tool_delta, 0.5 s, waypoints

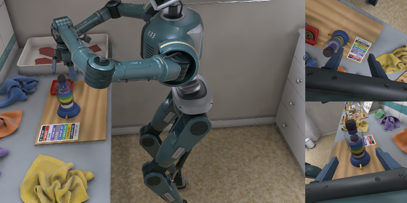R -426 839 1301, 8 34 -94, -100 0 -9, 94. L -339 731 1112, 0 100 0, 29 0 -96, 62. Base. Camera 1003, -1 62 78, 100 2 0

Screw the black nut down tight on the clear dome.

R500499493500501501500 L506508498500500500500 B500500500
